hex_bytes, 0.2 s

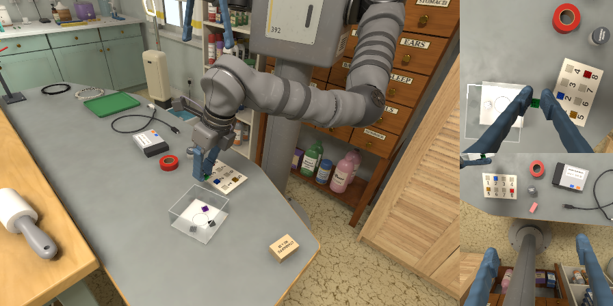R -56 163 735, 0 100 0, -87 0 49, 124. L -55 411 473, -23 97 12, 55 2 83, 13. Camera 495, 2 60 80, 100 -3 0

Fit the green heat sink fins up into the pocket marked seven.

7FF8008008008008000008AEA3A84D7CB7EC8C9ECC
